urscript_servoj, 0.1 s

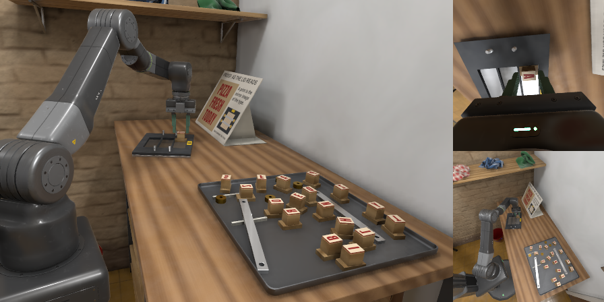R joints -46 57 45 0 78 165, 575 444 54, 0 0 -100, 88 -48 0, 40. Torso joints 444. Base. Camera 78 -677 365, 51 80 -31, 85 -52 5
servoj([-0.8070, 0.9865, 0.7923, 0.0024, 1.3557, 2.8783])
rq_move(163)
set_torso([0.444])
set_base([0.000, 0.000, 0.0000])

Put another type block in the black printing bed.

servoj([-0.7800, 0.9168, 0.8549, 0.0028, 1.3667, 2.8512])
rq_move(156)
set_base([0.000, 0.000, -0.0001])
